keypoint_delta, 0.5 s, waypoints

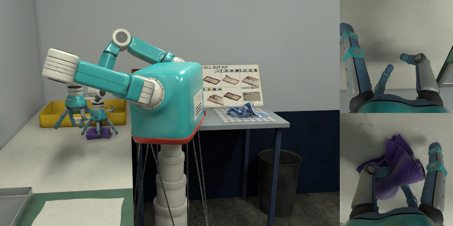R -348 550 1635, 1 100 0, 5 0 -100, 17, tips 0 -21 120, 83 0 118, 0 9 118, -84 0 118. L -374 412 1342, 0 100 0, 76 0 -65, 25, tips 0 19 123, 95 0 110, 0 -19 123, -96 0 109. Base. Camera 573, 0 26 97, 100 0 0

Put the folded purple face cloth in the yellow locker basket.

R500463499504501485502501516t500525485i493500504m500471476r508500504 L500500500496500503503500497t500500500i502500498m500500499r500500500
